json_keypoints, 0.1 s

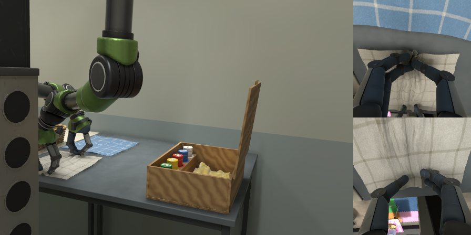R 254 141 818, 0 0 -100, 2 -100 0, 28, tips 0 -16 146, 12 25 147, -12 33 147. L 452 151 814, 0 1 -100, 2 -100 -1, 0, tips 0 7 137, 12 -12 142, -12 -2 140. Base. Camera -559 -634 1200, 92 35 -18, 36 -93 5
{"right": {"points": [254.3, 141.5, 937.7, 253.7, 165.1, 817.6, 254.7, 117.1, 817.8], "thumb": [0.0, -15.9, 146.2], "index": [11.5, 24.8, 147.1], "middle": [-11.5, 33.5, 146.7]}, "left": {"points": [452.4, 149.2, 933.5, 452.1, 140.9, 813.4, 451.7, 160.9, 813.7], "thumb": [0.0, 7.2, 137.3], "index": [11.5, -12.2, 141.5], "middle": [-11.5, -1.8, 140.0]}, "base": [0.0, 0.0, 0.000]}

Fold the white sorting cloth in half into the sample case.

{"right": {"points": [254.3, 139.4, 933.4, 253.7, 155.9, 813.5, 254.4, 123.3, 813.4], "thumb": [0.0, -8.9, 145.2], "index": [11.5, 23.4, 146.7], "middle": [-11.5, 33.5, 146.8]}, "left": {"points": [452.6, 149.7, 933.1, 452.4, 141.3, 813.0, 452.0, 161.3, 813.2], "thumb": [0.0, 0.2, 136.3], "index": [11.5, -4.1, 140.6], "middle": [-11.5, 7.2, 139.0]}, "base": [-0.1, 0.0, 0.000]}
